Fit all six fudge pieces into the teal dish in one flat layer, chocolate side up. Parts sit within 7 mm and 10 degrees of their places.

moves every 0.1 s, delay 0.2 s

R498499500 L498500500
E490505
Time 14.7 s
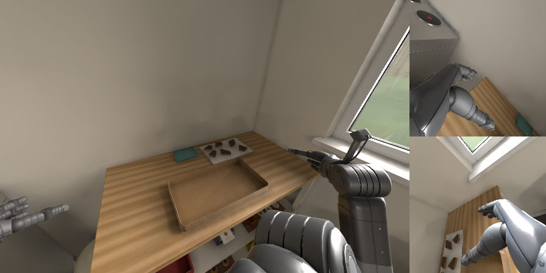C530 R594577354467530590592530524096t515488623i521606624m504606625r487607622l472604602e587622262 L413571294521536591598488482096t515512623i521394624m504394625r487393622l472396602e392606202 E452529

E465517
E433532
E406544
E395549
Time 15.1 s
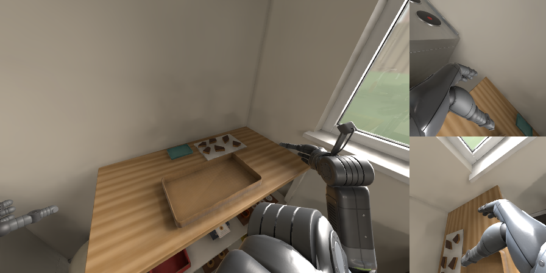C531 R588577358463530588591530528096t515488623i521606624m504606625r487607622l472604602e586621266 L409571290517536592598488487096t515512623i521394624m504394625r487393622l472396602e393606197 E447531

E403545
E431532
hold
hold
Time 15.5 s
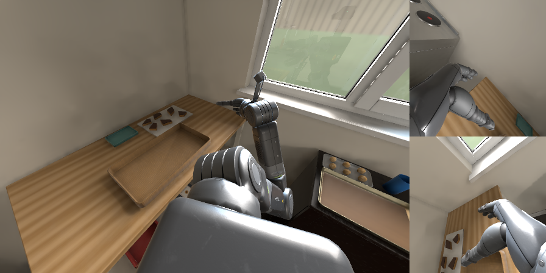C542 R527571386430530565572530563096t515488623i521606624m504606625r487607622l472604602e562616301 L391565252478536591595488528096t515512623i521394624m504394625r487393622l472396602e413600161 E423543

hold
hold
hold
hold
hold
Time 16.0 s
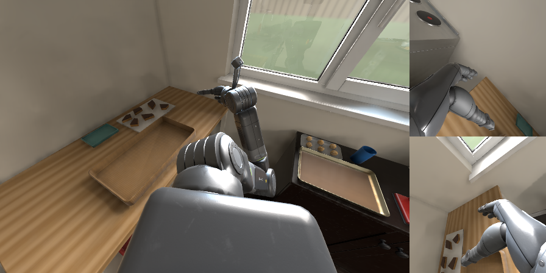C545 R509571388422530555563530572096t515488623i521606624m504606625r487607622l472604602e556616308 L393565237466536587591488540096t515512623i521394624m504394625r487393622l472396602e428600149 E418545

Rm500498500
Ri498500500m500481499r500489501l500498501
Ri496500500m500456485r500458494l502476507
Ri495500500m502445462r502437467l506446496
Rm502459456r503450448l507439468
Ri498500500m502483469l505462455
Rl501489465
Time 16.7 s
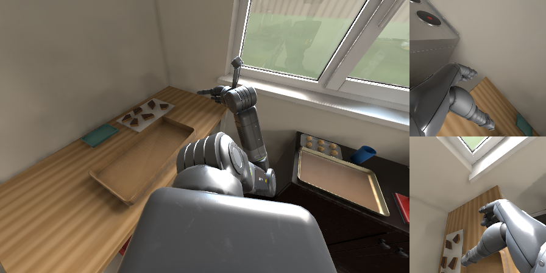C545 R509571388422530555563530572080t515488623i517606624m504561609r488562613l474576609e556616308 L393565237466536587591488540096t515512623i521394624m504394625r487393622l472396602e428600149 E418545

Rm500499494l500500486
Rm500500496r500500495l501500495
R499500500l501501496
R497503504499500500500l500501497
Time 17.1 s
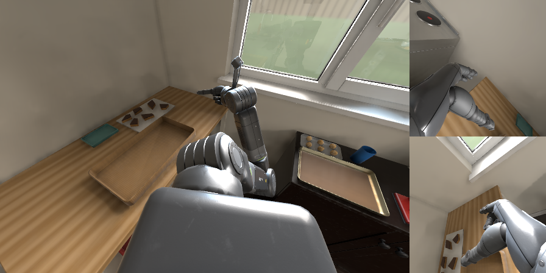C545 R509571388422530555563530572072t515488623i515605624m506544577r490540571l478538563e556616308 L393565237466536587591488540096t515512623i521394624m504394625r487393622l472396602e428600149 E418545

R493508512496500500500e494501510
R488515520494501499500e488502517
R483523528491501498500e483503522
R477530533489501497500e479502527
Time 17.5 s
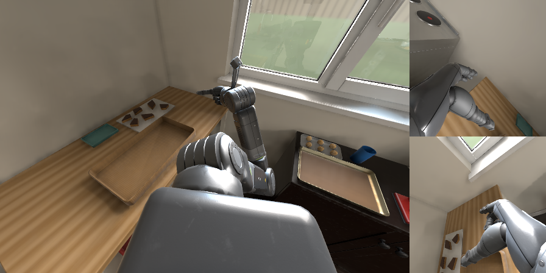C545 R509572389422530555563531571072t515488623i515605624m506544575r490540566l479539560e555616310 L393565237466536587591488540096t515512623i521394624m504394625r487393622l472396602e428600149 E418545

R471534536488501495500e475501531
R465538537487502491500e471499534
R461538536487502487500e469495537
R460537534488502484500e468491537
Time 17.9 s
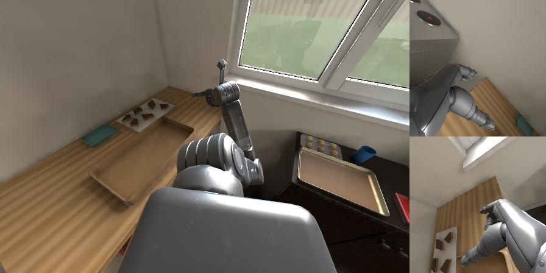C545 R500584403424541551565539565072t515488623i515606624m506544575r490540566l479539559e547617320 L393565237466536587591488540096t515512623i521394624m504394625r487393622l472396602e428600149 E418545

R462533531490503481500e468488536
R466527528492504479500e468485535
R471520525495505477500e470482533
R479513522498506476500e473481529
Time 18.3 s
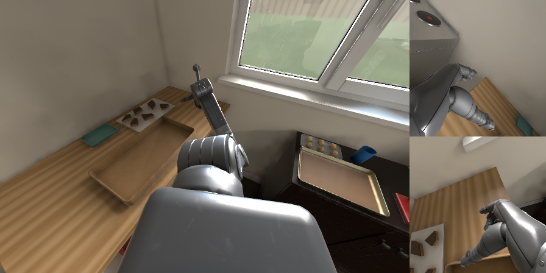C545 R486600416436563544574535557072t515488623i515606624m506544575r490540566l479539559e534614334 L393565236466536587591488540096t515512623i521394624m504394625r487393622l472396602e428600149 E418545

R486505520500506477500e476481525
R492500517501506480500e480482521
R496496514502506483500e484483517
R499495510503505486500e488487512
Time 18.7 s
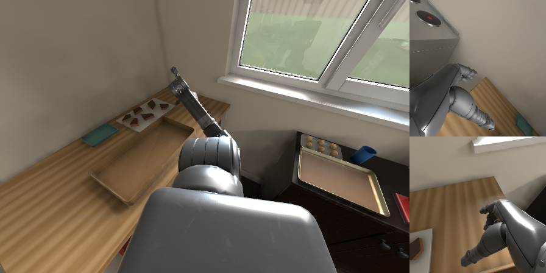C545 R479607425459580544585515551072t515488623i515606624m506544575r490540566l479539559e524606346 L393565236466536587591488540096t515512623i521394624m504394625r487393622l472396602e428600149 E418545

R500494507502504490500
R500496503501502494500
R500497501
hold
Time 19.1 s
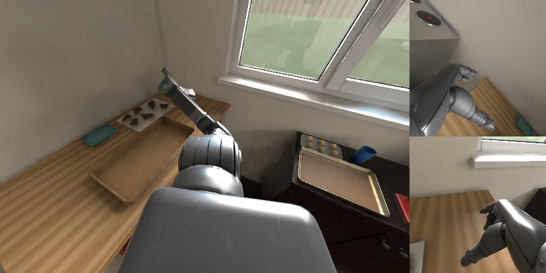C545 R478607431483586548590493543072t515488623i515606624m506544575r490540566l479539559e519601351 L393565236466536587591488540096t515512623i521394624m504394625r487393622l472396602e428600149 E418545

hold
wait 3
R499498498
hold
R499498498
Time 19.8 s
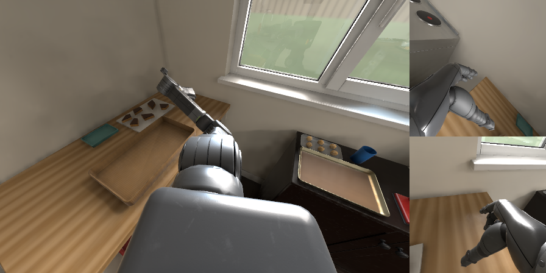C545 R478606432485586549590491543072t515488623i515606624m506544575r490540566l479539559e518600352 L393565236466536587591488540096t515512623i521394624m504394625r487393622l472396602e428600149 E418545

hold
hold
hold
B497497506
B492492518
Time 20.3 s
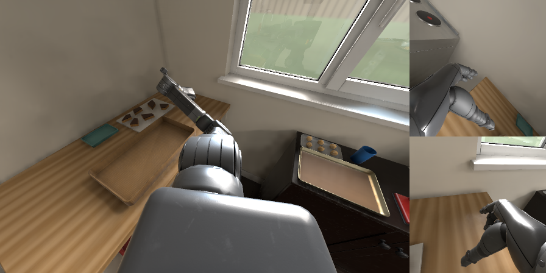C545 R478606431485586549590491543072t515488623i515606624m506544575r490540566l479539559e518600352 L393565236466536587591488540096t515512623i521394624m504394625r487393622l472396602e428600149 E418545

B486484532
B480477545
L504498502 B476472556
B472468564
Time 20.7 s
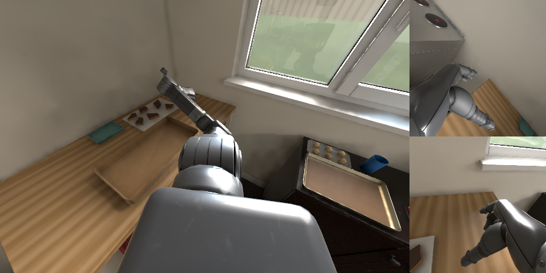C545 R471607433484586549589491545072t515488623i515606624m506544575r490540566l479539559e514601353 L391566235464536586590488543096t515512623i521394624m504394625r487393622l472396602e426601150 E418545

B470465569
B470464572
B470464572
B472467566
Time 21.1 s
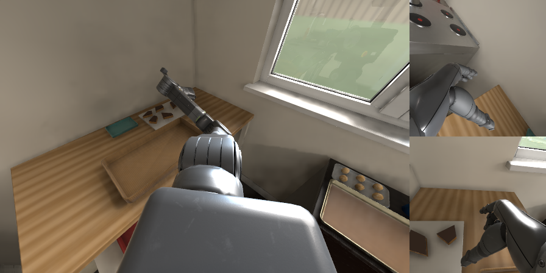C545 R471599433484586549590492544072t515488623i515606624m506544575r490540566l479539559e512593353 L388558237465536587590488541096t515512623i521394624m504394625r487393622l472396602e423593150 E418545

B475470560
B479475550
B484482538
B489489524
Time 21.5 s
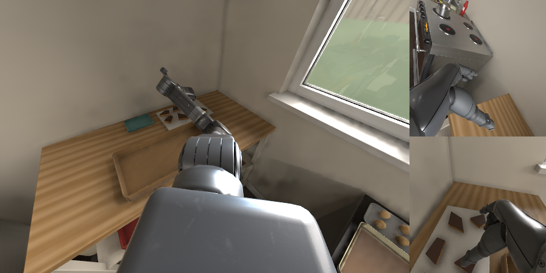C545 R474606432485586549590492543072t515488623i515606624m506544575r490540566l479539559e513600351 L388564237466536587591488540096t515512623i521394624m504394625r487393622l472396602e423600149 E418545

B495495510
hold
hold
hold
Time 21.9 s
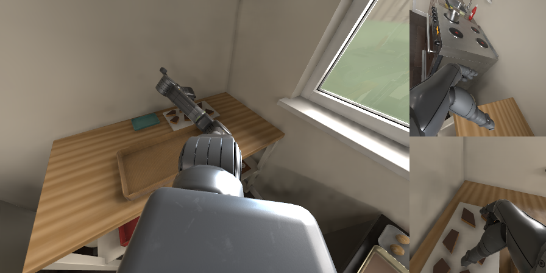C546 R475603426484586549590491544072t515488623i515606624m506544575r490540566l479539559e515597347 L391562230465536586590488541096t515512623i521394624m504394625r487393622l472396602e427597142 E418545

hold
hold
hold
hold
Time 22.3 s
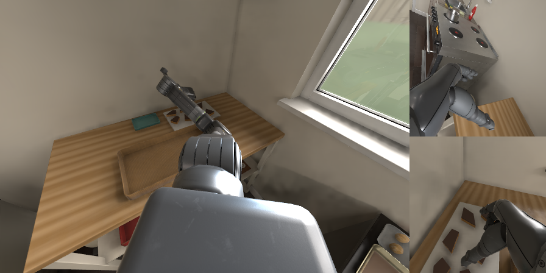C545 R478606428485586549590491542072t515488623i515606624m506544575r490540566l479539559e517601348 L391565234467536587591488540096t515512623i521394624m504394625r487393622l472396602e426600146 E418545

hold
R504500500500503500500t500505501i500495501
R509502501500506501500t500511501i500490501
R515504502500511501500t500511501i500488501
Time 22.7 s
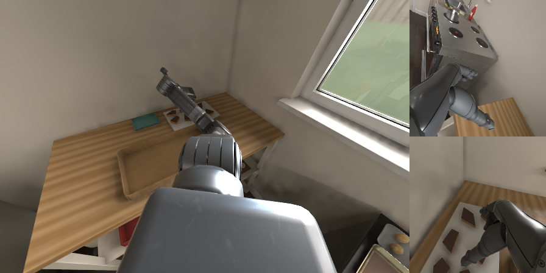C545 R478606428485586549590491542072t515488623i515605624m506544575r490540566l479539559e517601348 L391565233467536587591488540096t515512623i521394624m504394625r487393622l472396602e426600146 E418545

R519506503501514502500t500513500i500487500
R523507504501516502500i500497500
R524508504501517502500t500511501i500489501m500500499r500501499l500500499
R525508504500518502500t500503500i500497500r500501500l501500500
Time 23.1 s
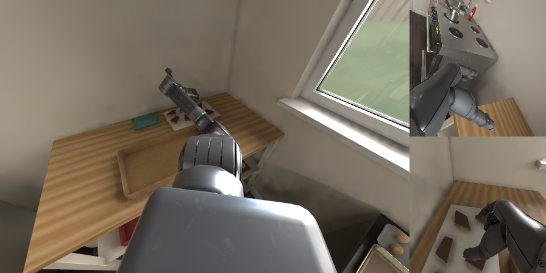C545 R484609429491586551596493528049t515503624i516590625m506544575r490540566l479539559e516601348 L391565234467536587591488540096t515512623i521394624m504394625r487393622l472396602e425600146 E418545

R525509504501519501500t500506500i500493500
R525509504501518501500t501519498i501483499m500500497r500500498l500501498e496496503
R524509504501518501500t500502500i500497500m500500501r500499500l500500501e497496503
R525510504501518502500t499495500i499505500m500500501l500500501e496496504
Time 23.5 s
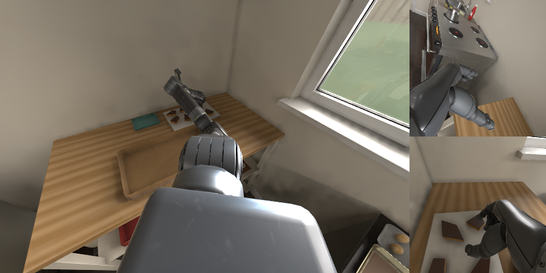C545 R495613432502585553600496503038t515511625i516583625m506544574r490541566l479539559e514602348 L391565234467536587591488540096t515512623i521394624m504394625r487393622l472396602e425600146 E418545

R525511504502518502500t499489500r500500501
R524512504502517501500
R522515504501516501500
R516515503501512501500
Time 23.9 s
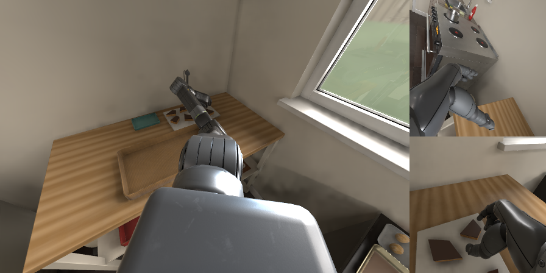C545 R505617433513584552598499479039t515510624i515584626m506544574r490540566l479539560e513600349 L391565233467536587591488540096t515512623i521394624m504394625r487393622l472396602e425600146 E418545

R511514502501508501500
R505508500501504500500
hold
hold
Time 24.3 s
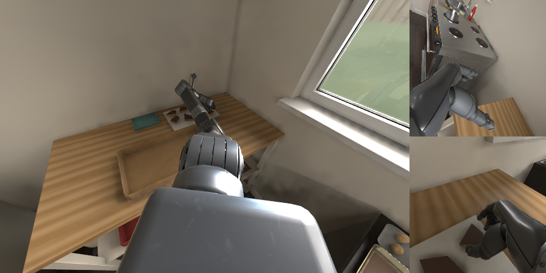C545 R512623435519584551594500465040t515509624i515584626m506544574r490540566l479539560e510599349 L391565233467536587591488540096t515512623i521394624m504394625r487393622l472396602e425600146 E418545

R499503499500502500500
R499508500499504500500
R499513500500504500500
R499516500500503500500
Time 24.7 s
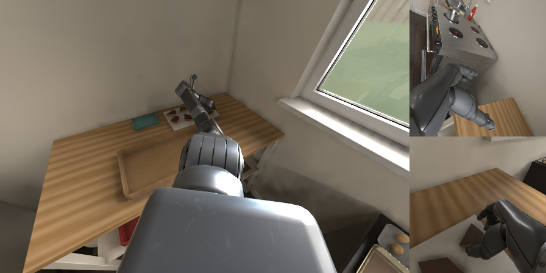C545 R512625435521584550593500462040t515509624i515584626m506544574r490540566l479539560e510599350 L391565233467536587591488540096t515512623i521394624m504394625r487393622l472396602e425600146 E418545

R499515499500502500500
R499511499
R500506499
hold
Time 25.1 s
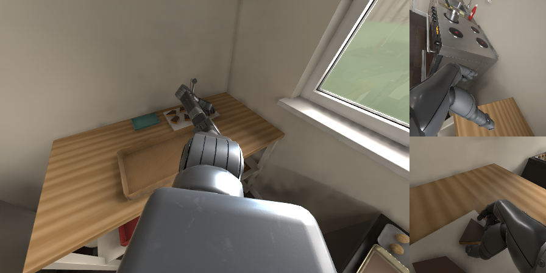C545 R512631435523584549591500458040t515509624i515584626m506544574r490540566l479539560e506599350 L391565233467536587591488540096t515512623i521394624m504394625r487393622l472396602e425600146 E418545

hold
Rt500505500i500498500
Rt500510500i500492500
Rt500513500i500489500
Rt500501500i500496500
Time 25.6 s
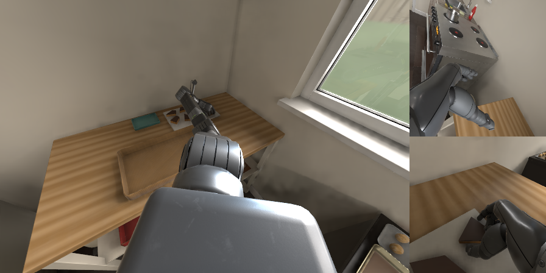C545 R512632435523584549591500458039t515510624i515584626m506544574r490540566l479539560e506600350 L391565233467536587591488540096t515512623i521394624m504394625r487393622l472396602e425600146 E418545

Rt501504500i501496500m500500499r500500499l500500499
Rt501509499i501491499m500500497r500500497l500500497
Rt501514498i501487498
R500496499m500500497r500500497l501500497
R500492499t501515497i502485497m500500497r500500497l501501498
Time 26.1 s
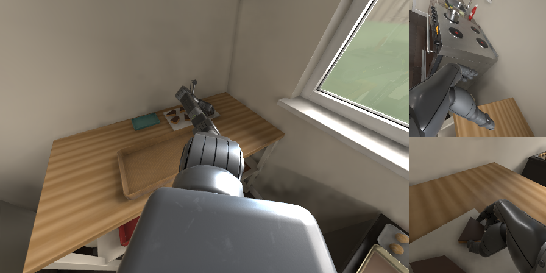C545 R512632435523584549591500458027t515518624i515576626m506544572r490540564l479539558e506600349 L391565233467536587591488540096t515512623i521394624m504394625r487393622l472396602e425600146 E418545

R499487499t501515497i502485497m500500497l501501498
R499483499m500500497r500500497l500500498
R500482498m500500497l500500498
R500485498m500500497r500500497l500500498
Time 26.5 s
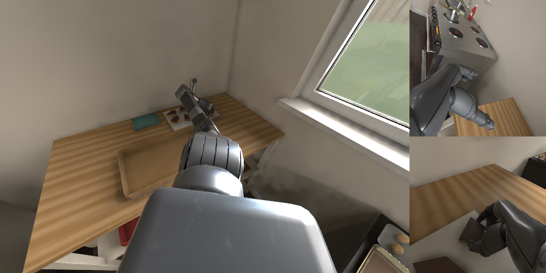C545 R512629435523584549591500458025t515520624i515575625m506544568r491540561l479540555e506599350 L391565233467536587591488540096t515512623i521394624m504394625r487393622l472396602e425600145 E418545

R500490499
Rm500500497r499501498l500501498
hold
hold
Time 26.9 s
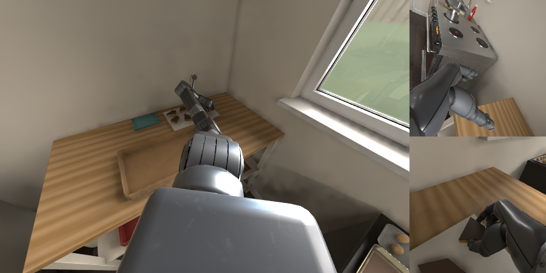C545 R512625435523584549591500458025t515520624i515575625m506544565r491540558l479540553e507598351 L391565233467536587591488540096t515512623i521394624m504394625r487393622l472396602e425600146 E418545

R493493498500498500500m500501499r500502499l500501499
R484487496500496500500
R469486493500491500500e496500499
R456489491500488500500e492502498
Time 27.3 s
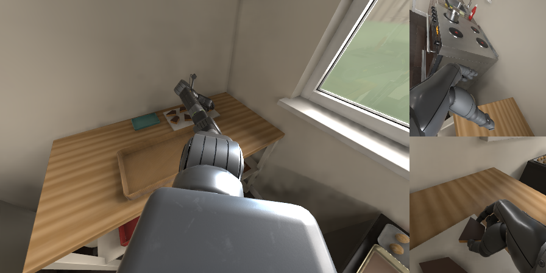C545 R510623435522584549592500460025t515520624i515575625m506545563r490542556l478542551e507598351 L391565233467536587591488540096t515512623i521394624m504394625r487393622l472396602e425600145 E418545

R447493490500485500500
R445497490500485500500
R444498490500484500500
R444498490500484501500
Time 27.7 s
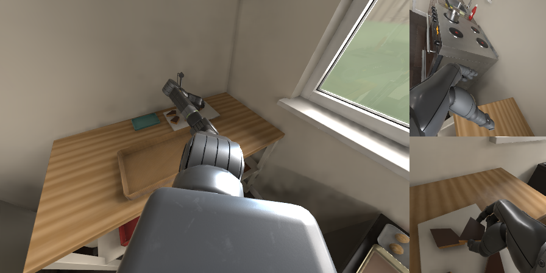C545 R492620432514584552597499476025t515520624i515575625m506545562r490542556l478542551e504599350 L391565233467536587591488540096t515512623i521394624m504394625r487393622l472396602e426600145 E418545

R444498490500484501500
R444499489500484500500
R444499490500484500500e479499496
R444499490500484501500
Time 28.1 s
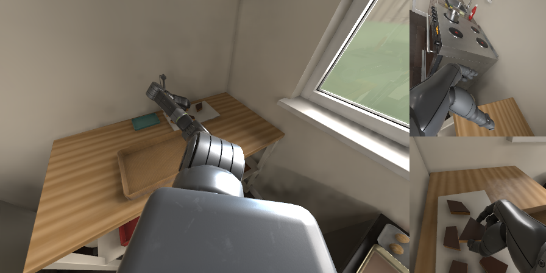C545 R470620429502584554600500497025t515520624i515575625m506545562r490542556l478542551e495601348 L391565233467536587591488540096t515512623i521394624m504394625r487393622l472396602e426600146 E418545

R445498490500484501500
R444498490500483501500
R445498490501484500500
R445499490501484500500
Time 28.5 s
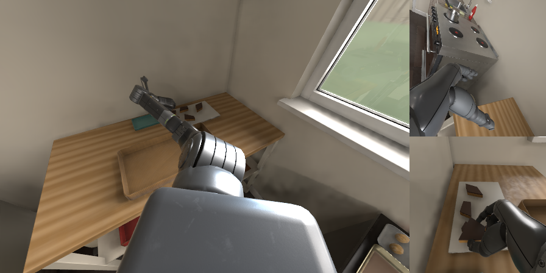C545 R447620425490584553598500519025t515520624i515575625m506545562r490542556l478542551e486600346 L391565234467536587591488540096t515512623i521394624m504394625r487393622l472396602e426600146 E418545

R445500490500484500500
R446501490500484501500
R448505491500485501500 L501499499
R453512491500486501500
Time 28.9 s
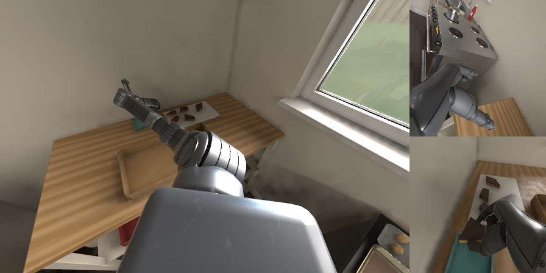C545 R425621422479584550592499540025t515520624i515575625m506545562r490542556l478542551e475599343 L391565234467536587591488540096t515512623i521394624m504394625r487393622l472396602e426600146 E418545

R469518494500491500500
R486519496500495501500
R498513498
R501505499
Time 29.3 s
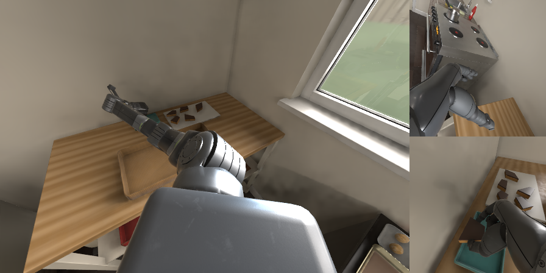C545 R408626420472584546585499553025t515520624i515575625m506545562r490542556l478542551e465596339 L391565234467536587591488540096t515512623i521394624m504394625r487393622l472396602e426600146 E418545

hold
hold
hold
hold
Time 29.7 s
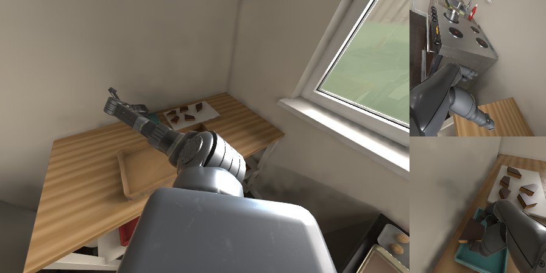C545 R408629420470584545584500554025t515520624i515575625m506545562r490542556l478542551e465597338 L391565234467536587591488540096t515512623i521394624m504394625r487393622l472396602e426600146 E418545

hold
R502497499
hold
hold
hold
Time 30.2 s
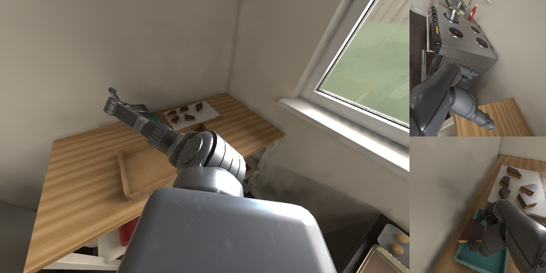C545 R408629420470584545584500554025t515520624i515575625m506545562r490542556l478542551e465597338 L391565234467536587591488540096t515512623i521394624m504394625r487393622l472396602e426600146 E418545

hold
R502500497
R503501496501499499500
R504502494
R504502495e507504502
R502503496
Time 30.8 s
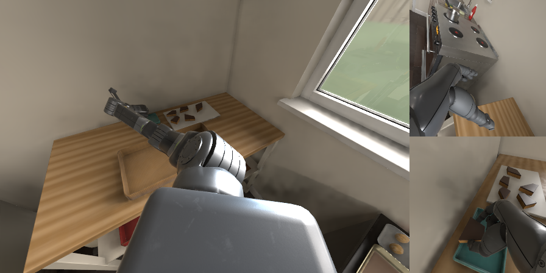C545 R408629419470584545584500554025t515520624i515575625m506545562r490542556l478542551e466598338 L391565234467536587591488540096t515512623i521394624m504394625r487393622l472396602e426600146 E418545

R501503498
R500504500
R500503501
R500503501
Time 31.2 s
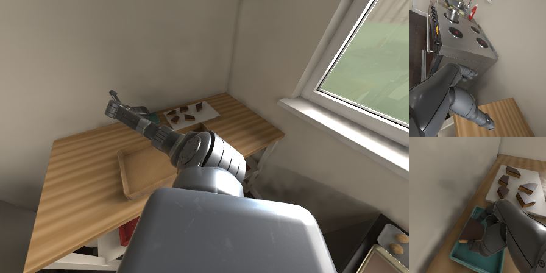C545 R409631418471584546583499555025t515520624i515575625m506545562r490542556l478542551e467599338 L391565234467536587591488540096t515512623i521394624m504394625r487393622l472396602e426600146 E418545

R500504500
R500504500
hold
R501498499
